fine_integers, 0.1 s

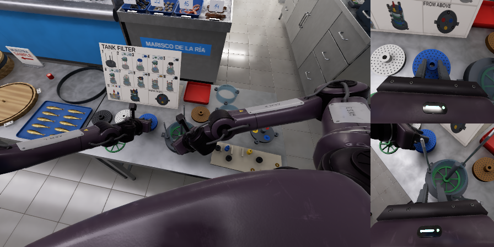R 400 -74 120, 51 26 -82, 44 -90 -1, 20. L 581 45 55, 63 -33 -71, -47 -88 0, 27. Base. Head -17 58. Camera 123 -20 710, 50 -15 -85, -29 -96 0
39961,-7352,11955,-27934,-6518,-8746,2001,58107,4497,5468,26643,-6620,11053,2708,0,0,0,-2955,10176

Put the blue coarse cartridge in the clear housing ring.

36768,-10009,14947,-28242,-6592,-8078,2001,57784,4163,10007,26645,-6636,11038,1875,-7,18,5,-2951,10176
